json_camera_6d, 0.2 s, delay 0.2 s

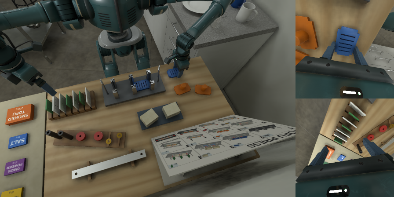R -400 -47 535, 0 45 89, 88 43 -22, 110. L 167 -154 812, 2 45 89, -27 -86 44, 55. Base. Camera 669, -1 -45 -89
{"right": {"position": [-0.400, -0.047, 0.535], "rotation": [0.480, -0.782, 0.398, 0.877, 0.427, -0.219], "gripper": 0.110}, "left": {"position": [0.167, -0.154, 0.812], "rotation": [-0.964, 0.245, -0.105, -0.266, -0.859, 0.437], "gripper": 0.055}, "base": [0.000, 0.000, 0.000]}

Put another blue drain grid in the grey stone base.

{"right": {"position": [-0.400, -0.047, 0.535], "rotation": [0.480, -0.782, 0.397, 0.877, 0.427, -0.219], "gripper": 0.110}, "left": {"position": [0.167, -0.158, 0.804], "rotation": [-0.964, 0.245, -0.105, -0.266, -0.856, 0.443], "gripper": 0.045}, "base": [0.000, 0.000, 0.000]}
